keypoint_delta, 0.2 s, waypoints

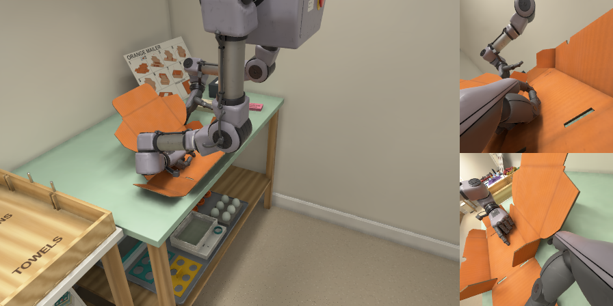R -121 621 1235, 55 59 -59, -84 42 -35, 96, tips 15 -38 107, 29 133 104, 5 133 106, -19 133 102, -45 125 81. L -175 707 1010, 17 90 39, -35 43 -84, 0, tips 32 -80 91, 26 -110 121, 5 -40 64, -11 -38 59, -27 -36 54. Base. Camera 1430, 0 53 84, 100 1 0

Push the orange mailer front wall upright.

R536504492474491450462488486t500500500i500499500m500500500r500500500l500500501 L504510500496503495497503495t500511512i499513503m500500500r500500500 B500500500
